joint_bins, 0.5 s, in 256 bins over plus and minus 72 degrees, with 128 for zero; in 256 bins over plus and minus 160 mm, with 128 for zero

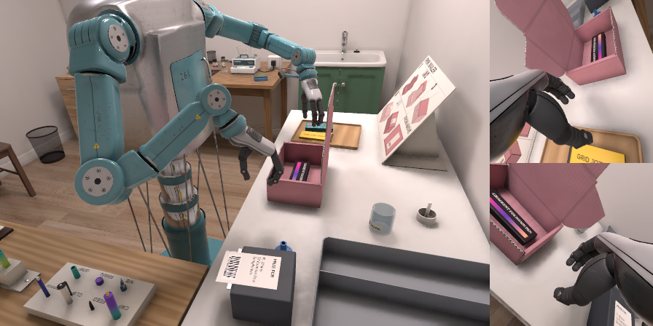R joints 14 37 -27 136 21 -94 38, 378 -201 133, -7 -1 -100, 99 11 -7, 44, tips 15 17 124, 21 76 125, 4 76 125. L joints 54 62 -68 105 82 -46 -21, 449 239 112, 0 -1 -100, -56 83 -1, 66, tips 15 -6 125, 21 -87 125, 4 -87 125. Torso joints 377. Base. Camera 563 -822 553, -29 81 -50, 95 30 -6

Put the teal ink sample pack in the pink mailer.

128 128 128 128 128 128 128 118 128 128 128 128 128 128 128 128 128 127 125 138 83 172 96 41 175 128 128 128 128 128 128 128 128 128 128 128 128 128
